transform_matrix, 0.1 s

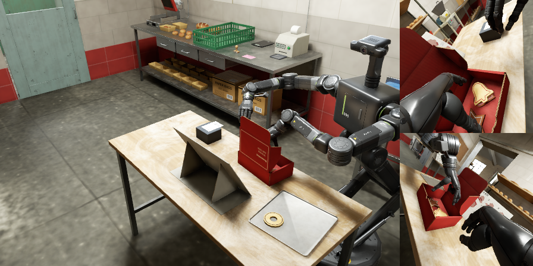R 490 -336 973, 22 36 -90, 48 77 43, 10, tips 15 34 124, 21 59 125, 4 59 125, -12 60 121, -27 62 110. L 488 -116 935, 1 0 -100, -90 43 -1, 96, tips 15 13 123, 24 -106 124, 6 -106 126, -10 -40 66, -22 -39 60. Base. Camera 1229 1160 1879, -25 -83 -50, -95 31 -4
right matrix: -0.851 0.475 0.223 0.490 0.525 0.770 0.363 -0.336 0.001 0.426 -0.905 0.973; gripper: 0.010; thumb: 0.015 0.034 0.124; index: 0.021 0.059 0.125; middle: 0.004 0.059 0.125; ring: -0.012 0.060 0.121; little: -0.027 0.062 0.110
left matrix: -0.430 -0.903 0.011 0.488 -0.903 0.430 0.001 -0.116 -0.005 -0.010 -1.000 0.935; gripper: 0.096; thumb: 0.015 0.013 0.123; index: 0.024 -0.106 0.124; middle: 0.006 -0.106 0.126; ring: -0.010 -0.040 0.066; little: -0.022 -0.039 0.060
base: 0.000 0.000 0.000

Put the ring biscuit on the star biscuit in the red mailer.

right matrix: -0.851 0.475 0.223 0.490 0.525 0.770 0.362 -0.335 0.000 0.426 -0.905 0.973; gripper: 0.009; thumb: 0.015 0.035 0.124; index: 0.021 0.060 0.125
left matrix: -0.558 -0.830 0.003 0.451 -0.830 0.558 0.002 -0.072 -0.004 -0.001 -1.000 0.937; ring: -0.010 -0.041 0.066; little: -0.021 -0.039 0.060
